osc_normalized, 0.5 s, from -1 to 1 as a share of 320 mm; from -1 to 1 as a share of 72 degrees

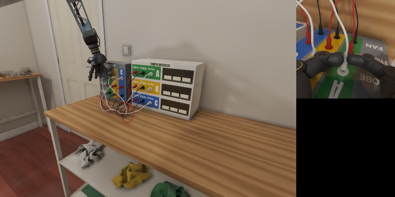R 775 490 1005, 16 -24 -96, -9 96 -26, 4, tips 0 -15 157, 30 126 155, 0 12 158, -30 125 157. Camera 39 -326 1222, 81 49 -33, 53 -85 3

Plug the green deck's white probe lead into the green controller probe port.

[0.042, 0.003, 0.015, 0.006, -0.055, 0.050, 1.00, 0.000, 0.000, 0.000, 0.000, 0.000, 0.000, 0.000, 0.000, 0.000, 0.000, 0.000, 0.000]
